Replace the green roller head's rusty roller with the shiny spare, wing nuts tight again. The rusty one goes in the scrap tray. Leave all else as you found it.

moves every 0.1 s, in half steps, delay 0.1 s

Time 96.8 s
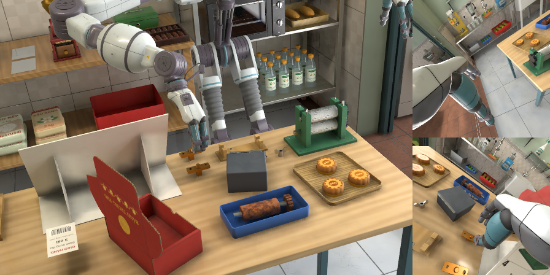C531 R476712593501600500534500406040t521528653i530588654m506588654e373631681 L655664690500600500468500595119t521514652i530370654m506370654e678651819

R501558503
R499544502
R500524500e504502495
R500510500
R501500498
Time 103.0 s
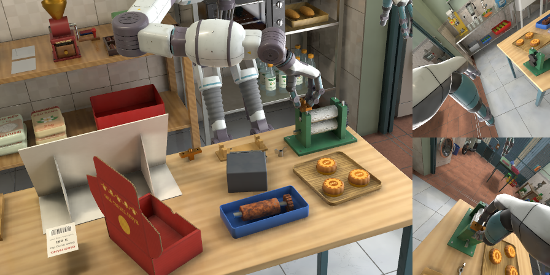C531 R563698627500600499595501531016t522540653i530576654m506576654e431635643 L655664690500600500468500595119t521514652i530370654m506370654e678651819

R500510500
R500512500t505528490i499482494m500490496
R500512500
R500512500
R500510500
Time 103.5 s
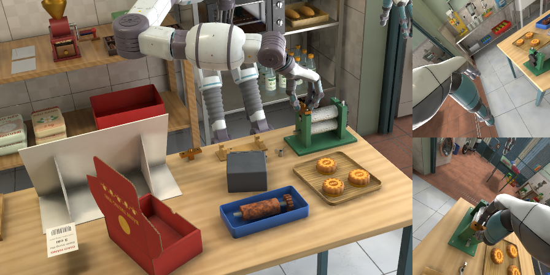C531 R563701627500600499595501531016t523540653i530576655m506576654e431637643 L655664690500600500468500595119t521514652i530370654m506370654e678651819

R500510500
R500506500
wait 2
R500504500t503522493i499486495m500493497
R500502500t501507498i500495499m500498499
R500500500t500499500i500501500m500501500
hold
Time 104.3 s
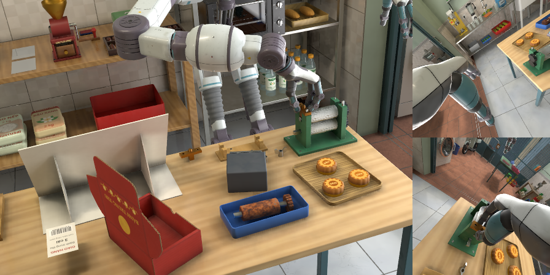C531 R563701627500600499595501531019t522538653i530578655m506577654e431637643 L655664690500600500468500595119t521514652i530370654m506370654e678651819

Ri500501500m500501500
Rt500500499i500501500m500501500
R500496500t500498500i500503500m500503500
R500490500t500493500i500507500m500507500
R500468500500502500500t499492500e499478497
R494448500500504500500t499498500i500501500m500501500e490466498
R467438496500518500500t499498500i500501500m500502500
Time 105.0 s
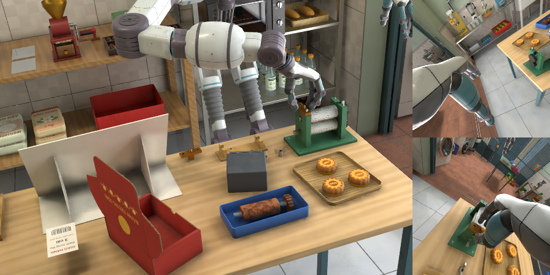C531 R563696627500600499595501530033t522531653i530585655m506584654e430633643 L655664690500600500468500595119t521514652i530370654m506370654e678650819

R434450493500532500500t500498500i500502499m500503500
R399466488500540500500
R380482488501542498500i500502500e379478555
R370494487503542499500e375478564
R372496485500542500500e381480571
